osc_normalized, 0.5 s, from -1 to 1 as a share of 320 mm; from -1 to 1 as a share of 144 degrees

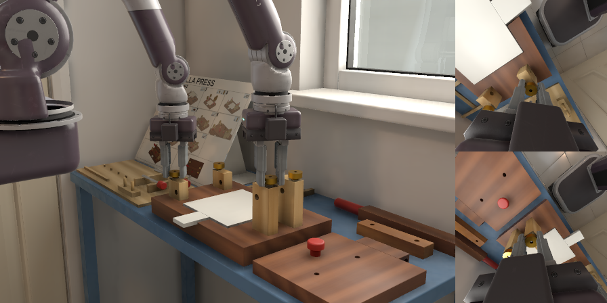R 457 -217 146, 0 0 -100, -88 47 0, 24. L 429 71 97, 0 0 -100, -73 68 0, 26. Base. Camera -123 -876 409, 58 78 -24, 80 -59 -1

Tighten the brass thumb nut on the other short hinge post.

[0.001, 0.001, -0.001, 0.000, 0.003, -0.321, 0.16, 0.002, 0.001, -0.001, -0.003, 0.000, -0.323, 0.13, 0.000, 0.000, 0.000]
